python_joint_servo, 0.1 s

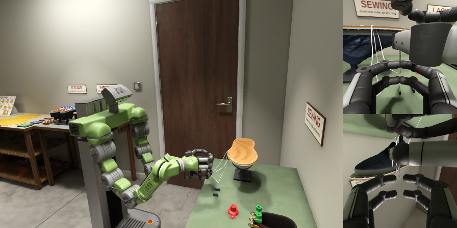R joints 13 18 42 81 94 -88 -99, 667 -105 983, 64 77 0, -77 64 0, 12, tips 18 -14 131, 18 14 131, -18 14 131, -18 -14 130. L joints -38 9 42 79 -28 -57 136, 676 -101 900, 99 -12 0, -12 -99 -2, 0, tips 19 6 130, 18 -6 130, -18 -6 130, -18 6 130. Torso joints 393. Base. Camera 890 -1037 1444, -40 89 -24, 92 40 -5
right.servo_j([0.229, 0.323, 0.731, 1.419, 1.639, -1.529, -1.735])
right.gripper.move(0.012)
right.move_thumb(0.018, -0.014, 0.131)
right.move_index(0.018, 0.014, 0.131)
right.move_middle(-0.018, 0.014, 0.131)
right.move_ring(-0.018, -0.014, 0.130)
left.servo_j([-0.658, 0.149, 0.740, 1.376, -0.480, -0.991, 2.368])
left.gripper.move(0.000)
left.move_thumb(0.019, 0.006, 0.130)
left.move_index(0.018, -0.006, 0.130)
left.move_middle(-0.018, -0.006, 0.130)
left.move_ring(-0.018, 0.006, 0.130)
torso.move(0.393)
base.move(0.000, 0.000, 0.000)

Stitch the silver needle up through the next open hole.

right.servo_j([0.215, 0.424, 0.720, 1.338, 1.624, -1.525, -1.725])
right.move_index(0.018, 0.015, 0.131)
left.servo_j([-0.614, 0.221, 0.712, 1.302, -0.464, -0.937, 2.349])
left.move_thumb(0.019, 0.004, 0.129)
left.move_index(0.018, -0.002, 0.127)
left.move_middle(-0.018, -0.001, 0.127)
left.move_ring(-0.018, 0.002, 0.127)
